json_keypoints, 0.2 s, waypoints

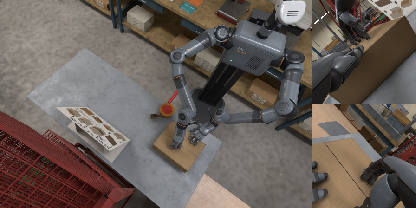R 686 -172 122, -1 1 -100, 99 13 0, 60, tips 17 9 123, 27 85 125, 6 86 124, -16 85 121. L 569 -63 59, 32 -14 -94, -85 39 -35, 28, tips 58 -103 74, 33 -143 96, 6 -153 102, -22 -144 97. Base. Camera 1035 -256 1299, -40 -12 -91, -42 90 7
{"right": {"points": [686.7, -173.7, 242.2, 646.2, -177.7, 122.4, 725.6, -167.2, 122.0], "thumb": [16.7, 8.6, 123.5], "index": [27.0, 84.7, 124.8], "middle": [5.6, 85.7, 124.0], "ring": [-16.0, 85.3, 121.2]}, "left": {"points": [530.7, -46.9, 171.3, 548.3, -53.9, 50.3, 589.7, -72.7, 67.1], "thumb": [57.6, -103.1, 73.8], "index": [33.3, -142.7, 96.2], "middle": [5.6, -153.3, 101.6], "ring": [-21.9, -144.2, 97.1]}, "base": [0.0, 0.0, 0.000]}

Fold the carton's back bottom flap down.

{"right": {"points": [687.9, -173.9, 233.0, 647.7, -178.2, 113.4, 725.8, -167.8, 112.7], "thumb": [16.9, 8.5, 123.5], "index": [27.5, 84.5, 124.9], "middle": [5.6, 84.2, 124.3], "ring": [-16.5, 85.1, 121.2]}, "left": {"points": [537.2, -47.1, 174.5, 556.8, -55.6, 55.4, 584.0, -68.0, 64.9], "thumb": [57.5, -103.2, 73.8], "index": [33.3, -140.8, 98.4], "middle": [4.6, -144.4, 111.4], "ring": [-20.9, -144.1, 97.5]}, "base": [0.0, 0.0, 0.001]}
